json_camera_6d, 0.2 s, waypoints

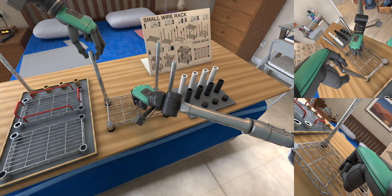R -47 23 595, -24 40 88, -60 -78 19, 0, tips 21 44 80, 17 51 125, 6 44 74, -10 40 66, -22 38 60. L -190 -148 466, 0 69 72, -100 5 -4, 20, tips 15 -29 124, 24 -66 126, 7 -63 125, -10 -40 59, -22 -40 53. Base. Head 6 39. Camera 683, -1 -68 -73
{"right": {"position": [-0.047, 0.023, 0.595], "rotation": [-0.765, 0.482, -0.427, -0.598, -0.777, 0.195], "gripper": 0.000, "thumb": [0.021, 0.044, 0.080], "index": [0.017, 0.051, 0.125], "middle": [0.006, 0.044, 0.074], "ring": [-0.010, 0.040, 0.066], "little": [-0.022, 0.038, 0.060]}, "left": {"position": [-0.190, -0.148, 0.466], "rotation": [0.061, 0.721, -0.690, -0.998, 0.045, -0.041], "gripper": 0.020, "thumb": [0.015, -0.029, 0.124], "index": [0.024, -0.066, 0.126], "middle": [0.007, -0.063, 0.125], "ring": [-0.010, -0.040, 0.059], "little": [-0.022, -0.040, 0.053]}, "base": [0.000, 0.000, 0.000], "head": [0.099, 0.684]}

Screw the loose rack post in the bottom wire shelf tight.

{"right": {"position": [-0.044, 0.034, 0.607], "rotation": [-0.768, 0.480, -0.424, -0.602, -0.767, 0.221], "gripper": 0.000, "thumb": [0.021, 0.044, 0.081], "index": [0.017, 0.051, 0.125], "middle": [0.006, 0.044, 0.075], "ring": [-0.010, 0.040, 0.066], "little": [-0.022, 0.038, 0.060]}, "left": {"position": [-0.191, -0.147, 0.468], "rotation": [0.537, 0.609, -0.584, -0.843, 0.393, -0.366], "gripper": 0.022, "thumb": [0.015, -0.028, 0.124], "index": [0.024, -0.067, 0.126], "middle": [0.007, -0.065, 0.125], "ring": [-0.010, -0.040, 0.062], "little": [-0.022, -0.039, 0.056]}, "base": [0.000, 0.000, 0.000], "head": [0.099, 0.683]}
